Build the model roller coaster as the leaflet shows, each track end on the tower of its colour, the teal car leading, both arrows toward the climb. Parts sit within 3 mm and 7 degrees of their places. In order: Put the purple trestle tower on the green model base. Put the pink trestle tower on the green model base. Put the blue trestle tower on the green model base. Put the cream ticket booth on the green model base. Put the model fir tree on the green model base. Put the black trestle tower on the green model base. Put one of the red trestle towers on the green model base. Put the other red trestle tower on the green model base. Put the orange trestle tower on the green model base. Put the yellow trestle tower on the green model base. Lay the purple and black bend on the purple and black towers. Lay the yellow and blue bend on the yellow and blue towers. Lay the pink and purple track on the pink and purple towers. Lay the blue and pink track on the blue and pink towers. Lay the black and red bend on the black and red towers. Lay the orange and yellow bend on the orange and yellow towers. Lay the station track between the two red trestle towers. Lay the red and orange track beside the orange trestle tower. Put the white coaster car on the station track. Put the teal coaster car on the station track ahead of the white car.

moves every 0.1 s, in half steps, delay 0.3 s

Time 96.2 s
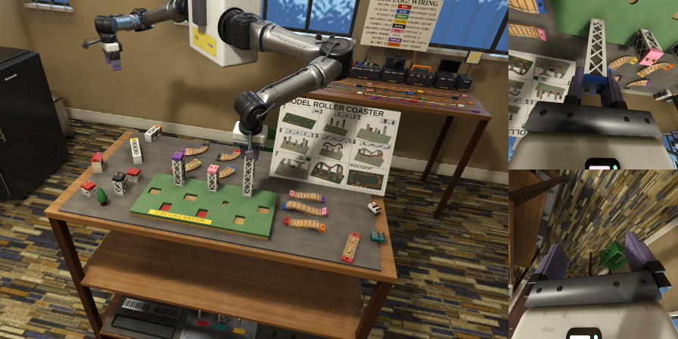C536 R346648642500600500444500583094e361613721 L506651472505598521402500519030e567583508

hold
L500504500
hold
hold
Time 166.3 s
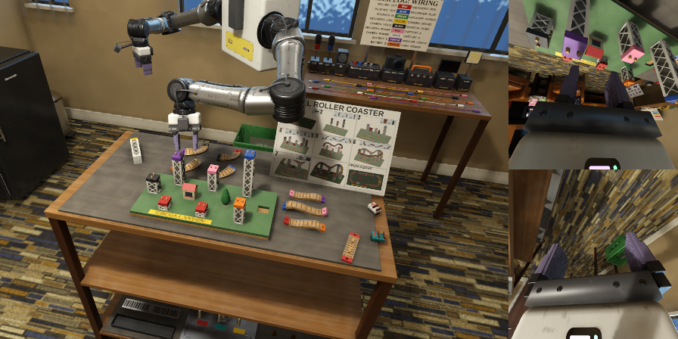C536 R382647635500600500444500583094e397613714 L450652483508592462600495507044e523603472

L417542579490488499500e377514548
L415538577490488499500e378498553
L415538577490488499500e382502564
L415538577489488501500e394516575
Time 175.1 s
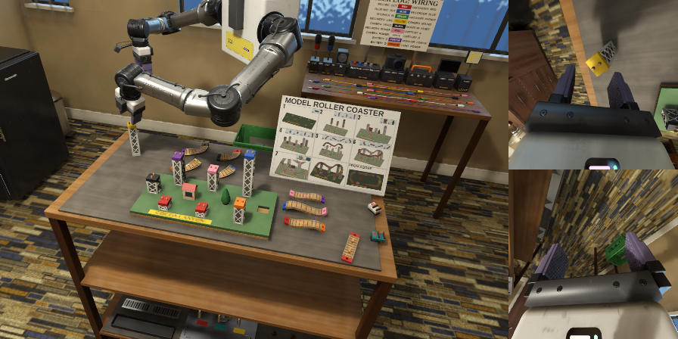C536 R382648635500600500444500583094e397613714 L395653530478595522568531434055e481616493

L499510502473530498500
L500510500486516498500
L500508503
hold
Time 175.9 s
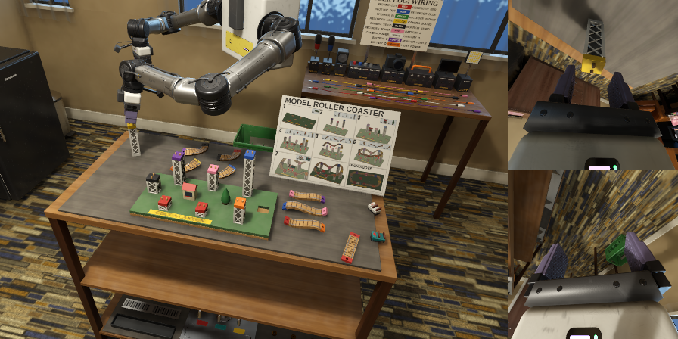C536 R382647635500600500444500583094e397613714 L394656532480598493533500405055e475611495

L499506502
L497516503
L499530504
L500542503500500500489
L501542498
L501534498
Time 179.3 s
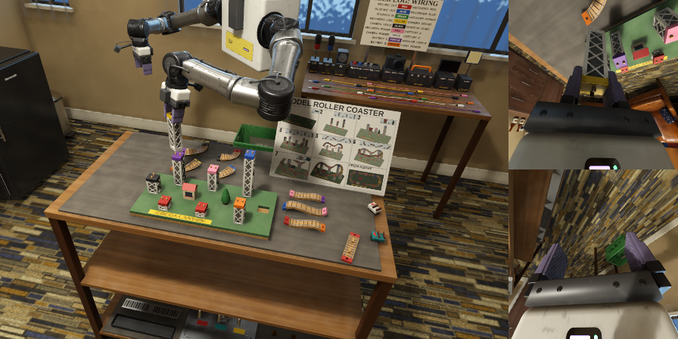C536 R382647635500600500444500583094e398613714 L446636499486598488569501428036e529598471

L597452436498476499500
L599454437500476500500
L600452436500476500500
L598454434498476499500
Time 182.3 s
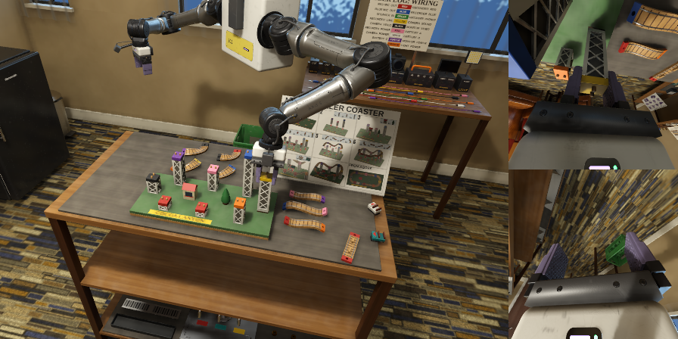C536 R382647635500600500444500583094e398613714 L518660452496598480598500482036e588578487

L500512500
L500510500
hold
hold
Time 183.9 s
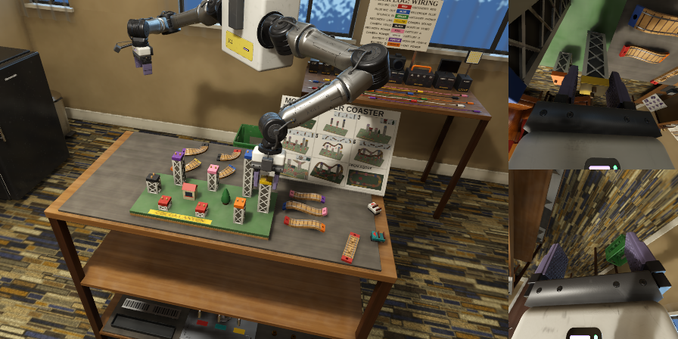C536 R382647635500600500444500583094e398613714 L518663452496598481598500482047e587579487

L500488500
L500474500500500500504
L497450503
L493430508500502500500e520492514
L482418518501504498500
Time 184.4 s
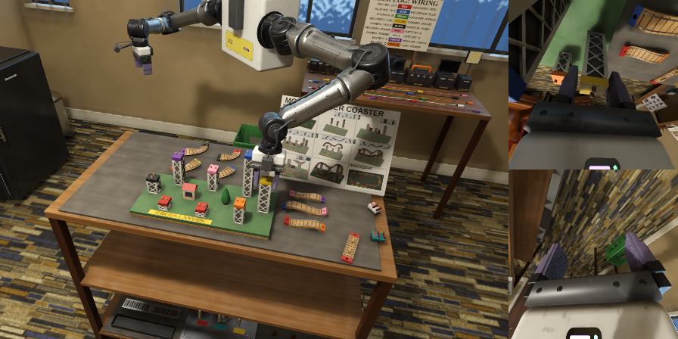C536 R382647635500600500444500583094e398613714 L518662452496598481598500482047e588579487

L466418534504508498500
L446436554505512497500
L430458569505516497500
L421486583505518497500
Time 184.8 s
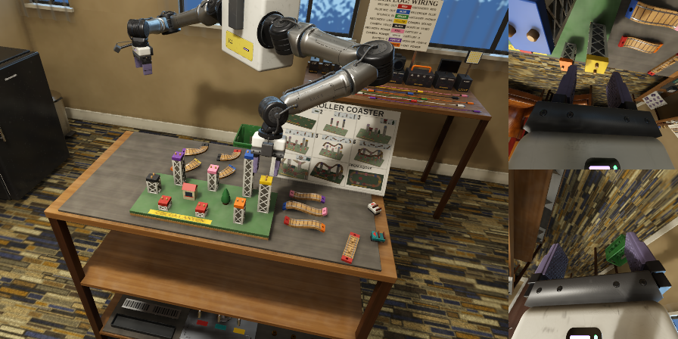C536 R382648635500600500444500583094e398613714 L516647455497598481598500480051e591577489

L419502586505518497500
L420520587507516495500
L424534585507516495500
L429548586505516497500
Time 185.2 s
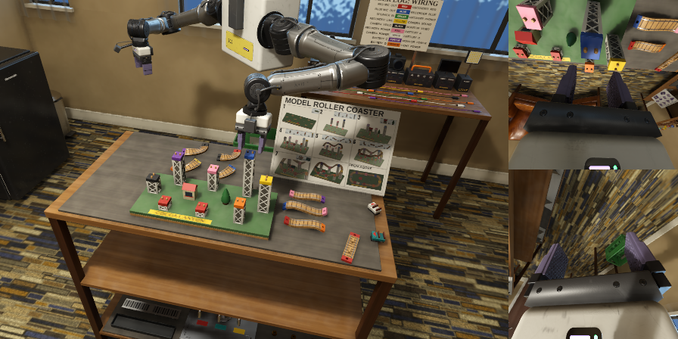C536 R382648635500600500444500583094e397613714 L502640469497599485595498469051e582582483

L433556585506516500500
L437560586507514498500e410550476
L439560587505514497500e406552480
L442560590504514498500e401556489
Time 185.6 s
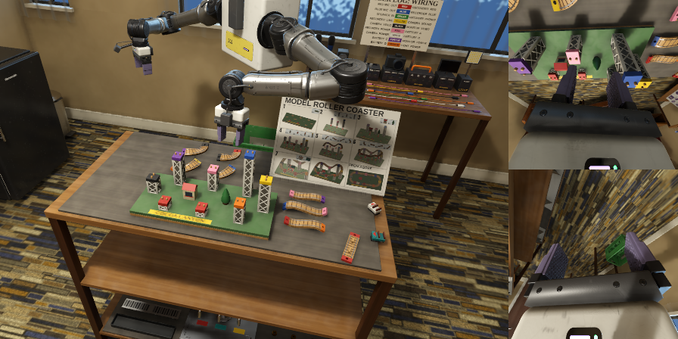C536 R382647635500600500444500583094e397613714 L486647487498599489591497458051e564592475

L445562592506514500500
L449562593506514500500
L451560595505514497500
L452560593504514498500
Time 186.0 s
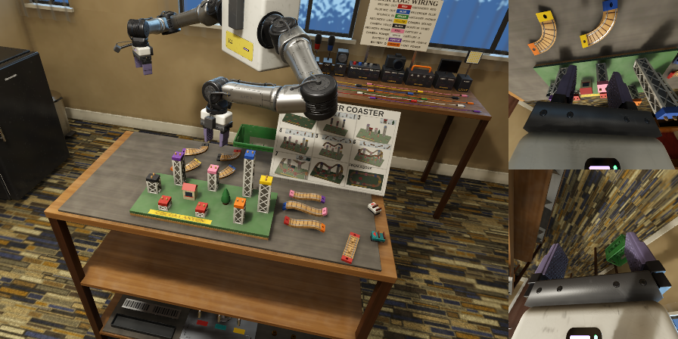C536 R382647635500600500444500583094e397614714 L474660505499600493586497449051e544603473

L455562593506514500500
L461560588506514500500
L466554579506514500500
L473544559503510500500
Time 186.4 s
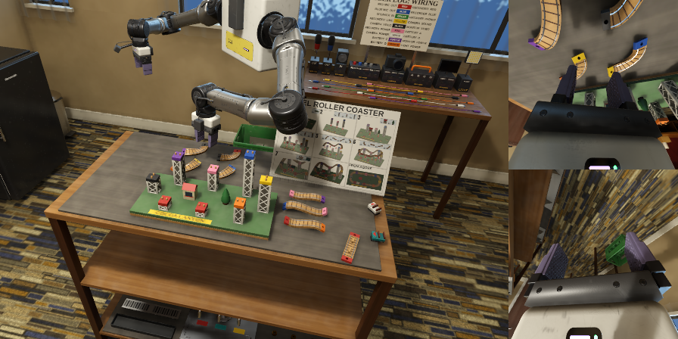C536 R382647635500600500444500583094e397613714 L463673524499600496580498440051e525617477

L483534538503506500500
L493522518
L498512506
hold
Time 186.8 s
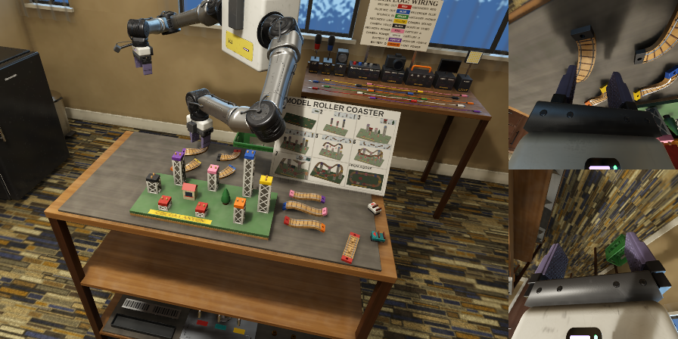C536 R382647635500600500444500583094e397613714 L457683539500600499575499434051e514626483

L500502500
hold
hold
hold
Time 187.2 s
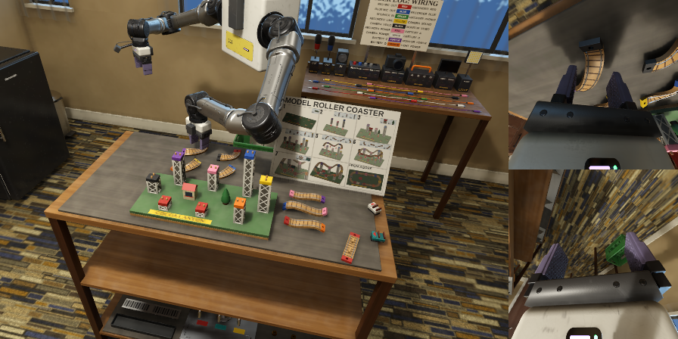C536 R382647635500600500444500583094e397613714 L456686540500600500575500433051e514627484

L500506500496500499500
L500514500491500498500
L500526500
L500532500497500500489
L500530500
L500524500
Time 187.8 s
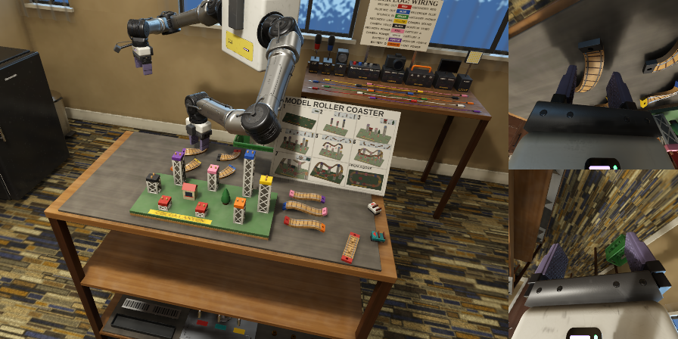C536 R382647635500600500444500583094e397613714 L456688540501600496575497434051e512629485

L500512500
hold
hold
L500500500500500500461
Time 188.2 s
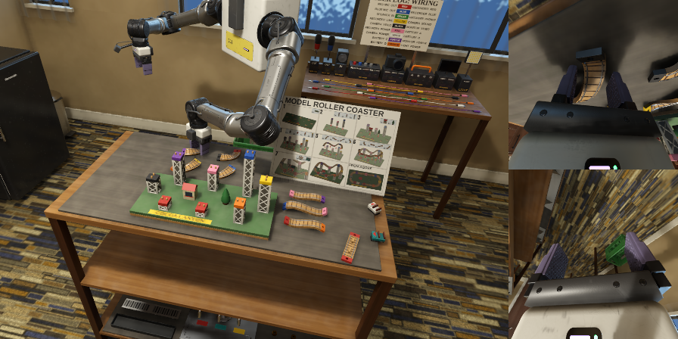C536 R382647635500600500444500583094e397613714 L456693540501600496575497434041e513631486

hold
hold
hold
hold
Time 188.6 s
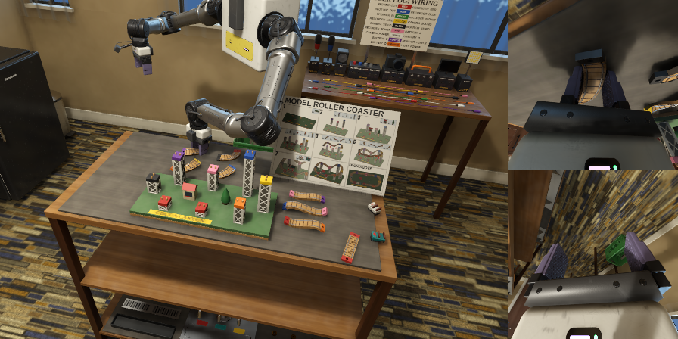C536 R382647635500600500444500583094e397613714 L456693540500600496575497434032e513631486

hold
L500490500
L500480500
L500474500
L500474500
L500482500
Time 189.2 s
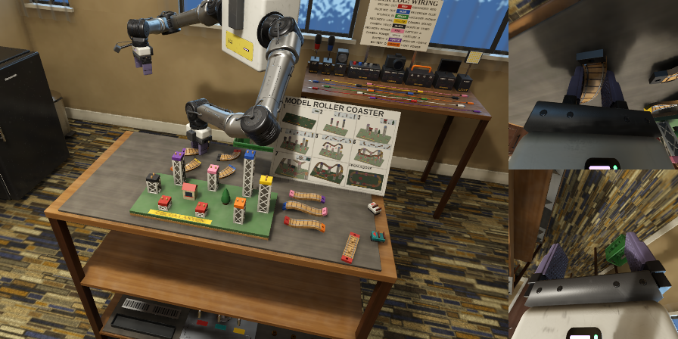C536 R382648635500600500444500583094e397613714 L456692540501600496575497434031e513630485

hold
L500500500
hold
B501500500
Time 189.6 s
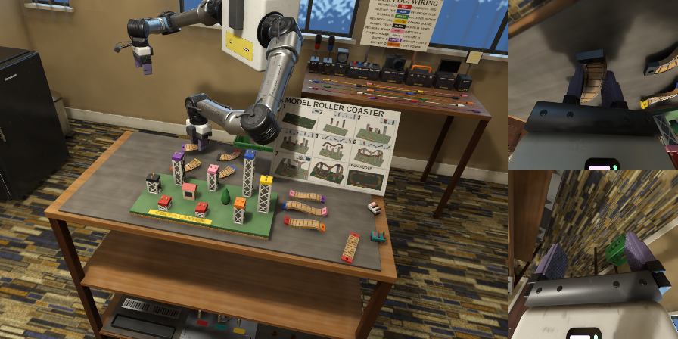C536 R382647635500600500444500583094e397613714 L456688540501600496575497434031e512629485

B504496500
B511489500
B519481500
B527473500
B534466500
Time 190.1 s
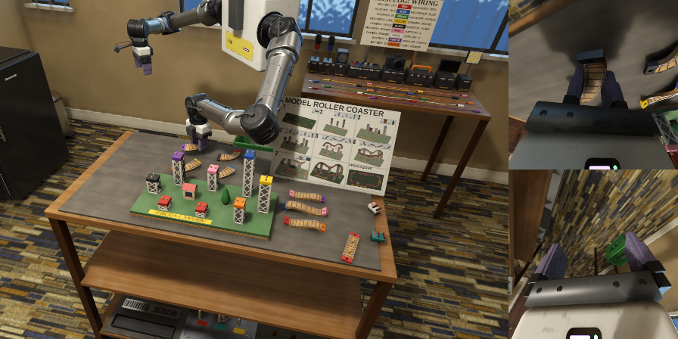C536 R381648635500600500444500583094e395613714 L456688540501600496575497434031e510629485

B540461499
B544457499
B548453499
B550451500
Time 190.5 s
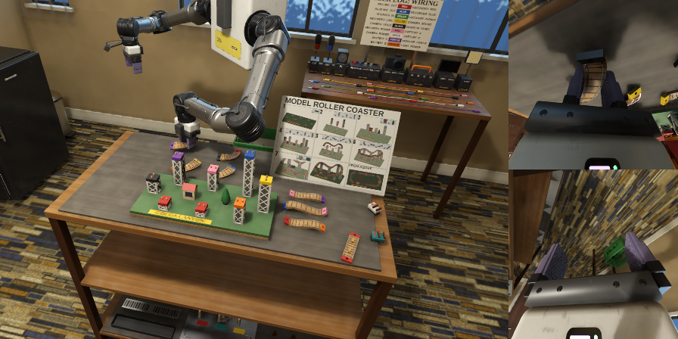C536 R365648638500600500444500583094e377613718 L439688544501600496575497434031e492629489

B550450500
B549452500
B547454500
B544457500
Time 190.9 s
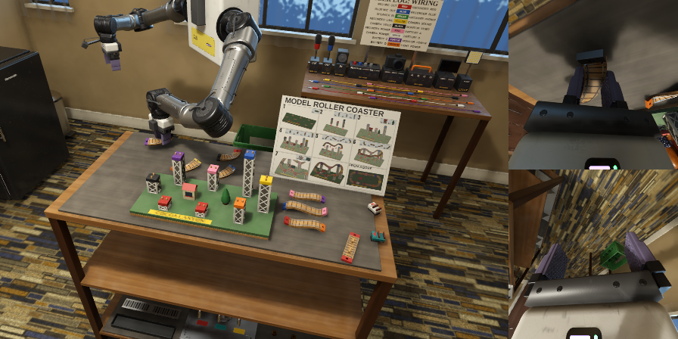C536 R337648643500600500444500583094e349613724 L411688549500600496575497433031e464629494

B539461499
B533467499
B526475500
B518483500
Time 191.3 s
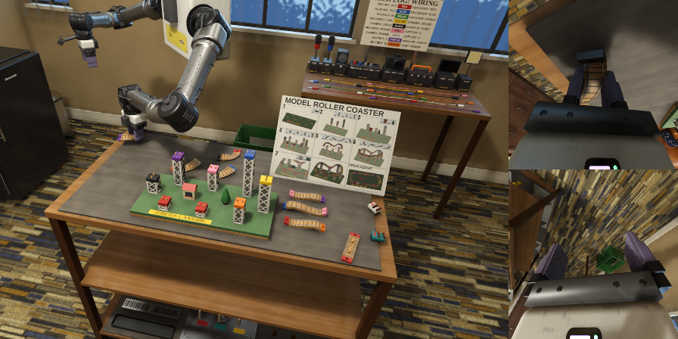C536 R310647649500600500444500583094e324613728 L384688554500600496575497433031e438629499

B510490500
hold
hold
hold
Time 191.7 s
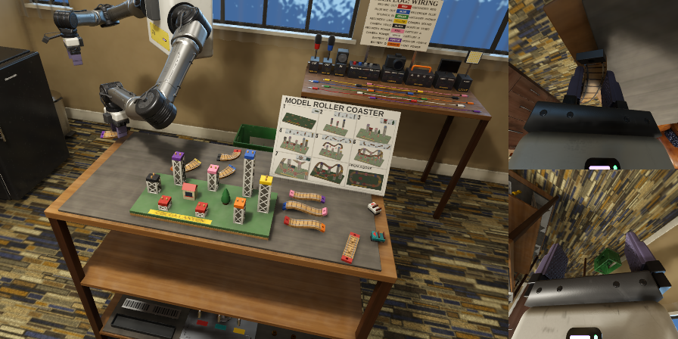C536 R296647651500600500445500583094e312613731 L370688556500600496574497433031e427629501

hold
hold
hold
hold
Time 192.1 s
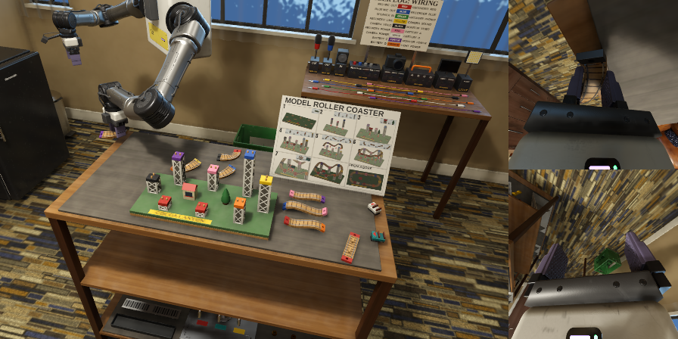C536 R297648651500600500445500583094e313613731 L371688557501600496574497433031e427629501

L503494497500496500500
L507486492501490498500
L517478477504474498500
L528474461508458497500
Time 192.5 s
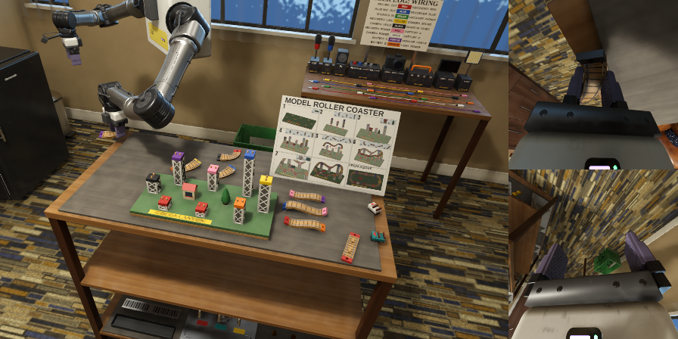C536 R296648651500600500445500583094e312613731 L371688557501600496575497434031e427629501

L541474446511440493500
L549474437511426491500
L553476429509418487500
L554476428509418484500
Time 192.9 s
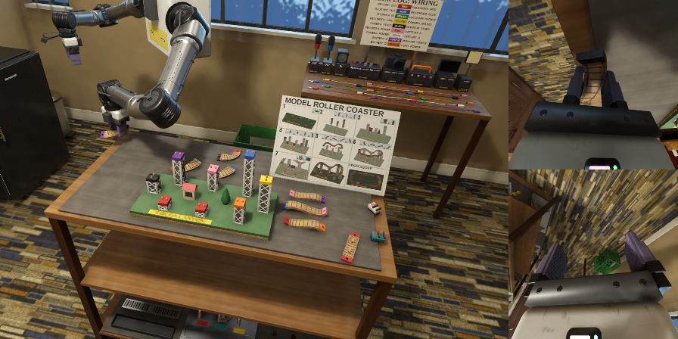C536 R296647651500600500445500583094e312613731 L376683550503600502590498457031e436625497

L554474428510418482500
L556474429508418481500
L557476428505420478500
L556476429502420476500
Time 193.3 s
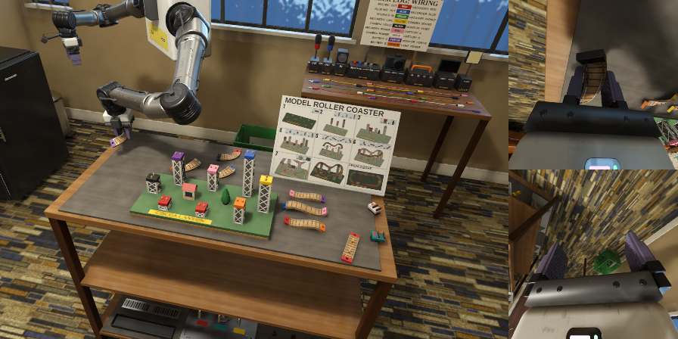C536 R296647651500600500445500583094e312613731 L388677533511598514597487521031e454617493

L557476430502420473500
L557476430502422470500
L557474430500422469500
L557474430499422467500
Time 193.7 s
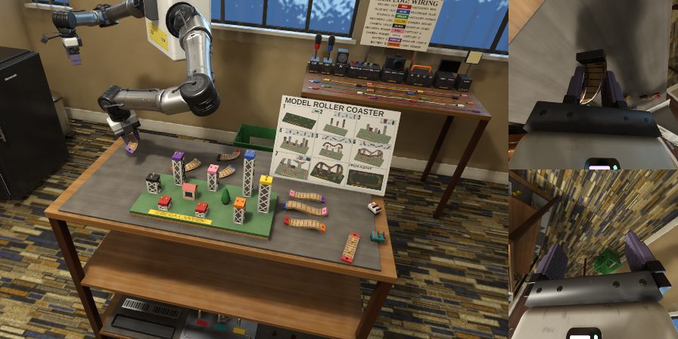C536 R296647651500600500445500583094e312613731 L399672521516596523571473565031e469608492

L557474430499424465500
L557476430497424463500
L557474433495426459500
L557476433494428458500
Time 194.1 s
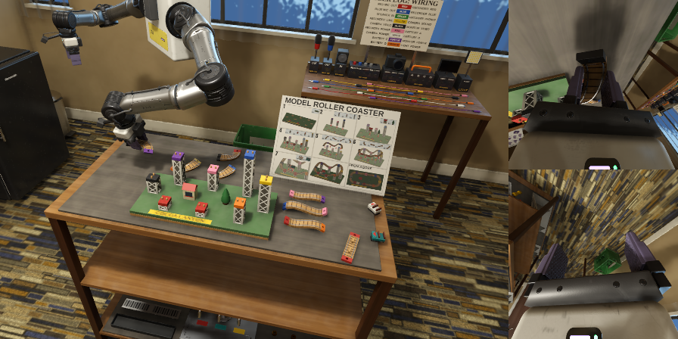C536 R296648651500600500445500583094e312613731 L411667506522591534518462591031e478600493

L557478433492430457500
L557482433491432455500
L551494441492438457500
L542506451494450464500
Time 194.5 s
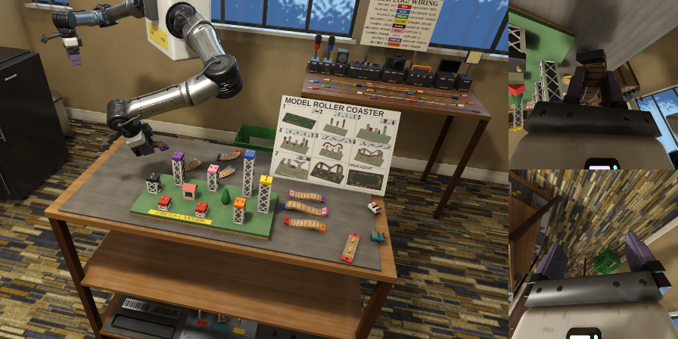C536 R296647651500600500445500583094e312613731 L423662492527586544459469586031e484594494

L529518467495466475500
L517524480496482486500
L507522492498492493500
L501514498
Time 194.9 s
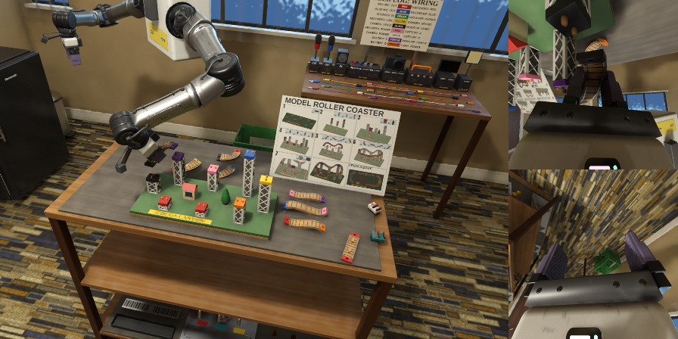C536 R296647651500600500445500583094e312613731 L432662482531580551425487565031e484595494

hold
L500502500
hold
hold
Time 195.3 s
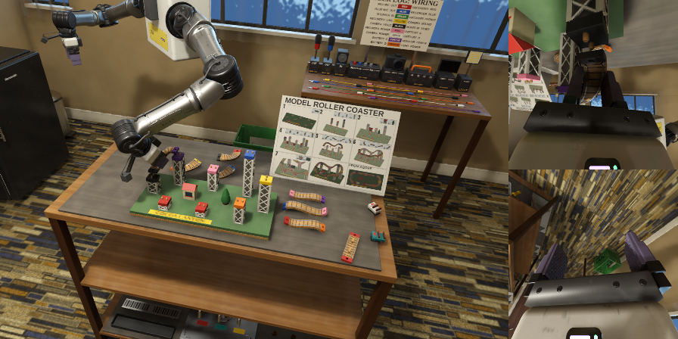C536 R296647651500600500445500583094e312613731 L432666481532579552423490562031e483596494

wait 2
L499500502503500500500
L499504502
L500508500
L500510500
L500510500
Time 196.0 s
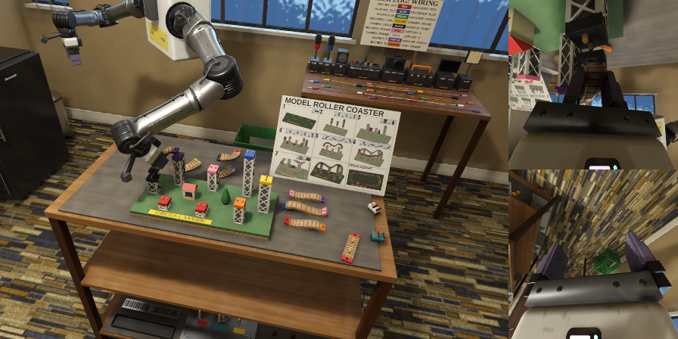C536 R296648651500600500445500583094e312613731 L432666481532579553423489562031e482596494

hold
hold
hold
hold
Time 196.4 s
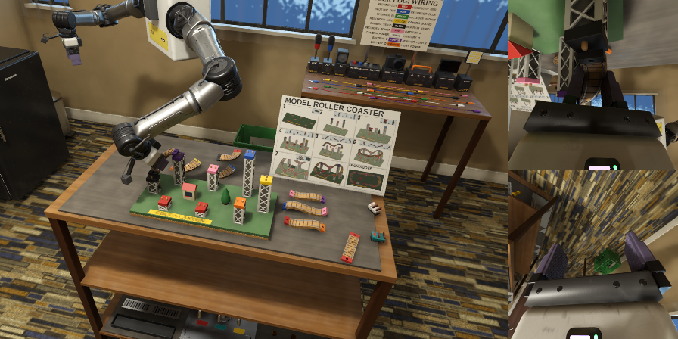C536 R296647651500600500445500583094e312613731 L432668481532579553423489562031e482597494

hold
L500502500
L500504500
L500506500
L500504500500500500511
hold
L500502500
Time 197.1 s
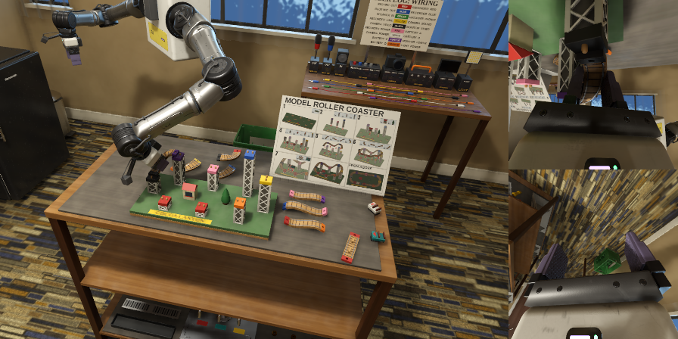C536 R296648651500600500445500583094e312613731 L432668481532579553423489562031e482597494

hold
hold
hold
hold
